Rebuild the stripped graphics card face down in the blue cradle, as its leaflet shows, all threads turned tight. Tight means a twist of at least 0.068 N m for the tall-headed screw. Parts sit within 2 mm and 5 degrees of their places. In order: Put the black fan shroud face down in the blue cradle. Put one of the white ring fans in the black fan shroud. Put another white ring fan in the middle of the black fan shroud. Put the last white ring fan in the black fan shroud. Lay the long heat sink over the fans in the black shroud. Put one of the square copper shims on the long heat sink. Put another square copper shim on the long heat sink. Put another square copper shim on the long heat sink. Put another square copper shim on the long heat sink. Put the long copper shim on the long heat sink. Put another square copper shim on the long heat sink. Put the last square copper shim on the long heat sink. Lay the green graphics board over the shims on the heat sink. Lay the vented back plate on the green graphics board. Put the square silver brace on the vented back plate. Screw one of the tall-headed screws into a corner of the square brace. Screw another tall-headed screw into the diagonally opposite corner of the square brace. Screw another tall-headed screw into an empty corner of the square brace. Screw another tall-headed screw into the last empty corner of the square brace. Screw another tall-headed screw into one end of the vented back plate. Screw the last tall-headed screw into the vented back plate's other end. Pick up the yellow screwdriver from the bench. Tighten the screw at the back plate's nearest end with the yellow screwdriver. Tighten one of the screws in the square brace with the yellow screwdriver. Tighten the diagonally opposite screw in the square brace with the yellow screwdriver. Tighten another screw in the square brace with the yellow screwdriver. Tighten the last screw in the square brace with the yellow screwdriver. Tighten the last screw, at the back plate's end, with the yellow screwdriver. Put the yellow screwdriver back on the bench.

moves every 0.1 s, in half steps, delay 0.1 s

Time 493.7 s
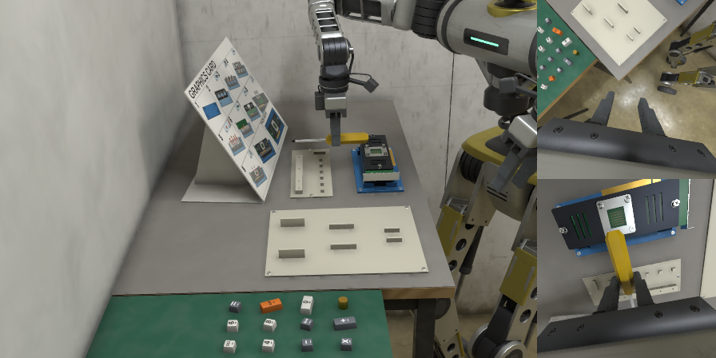C527 R527659609500600499498499400025e530591680 L588630489466592519582519554042e677595470

R492500604
R495500605
R495500605
R496500606503500500500e608528541
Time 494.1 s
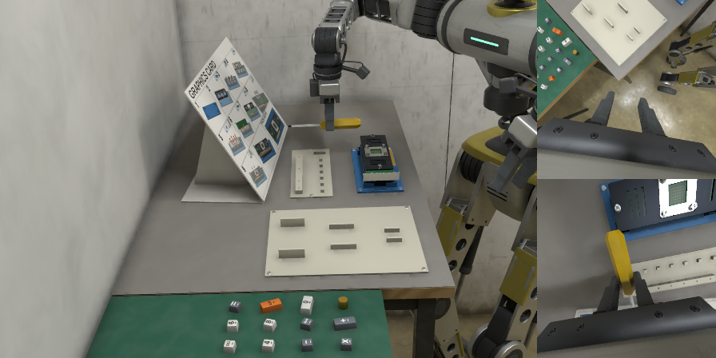C527 R526659629500600499498499400025e553597699 L588630489466592519582519554042e677595470

R500500605e607528531
R502500603e601526519
R502500606e593522511
R502500606
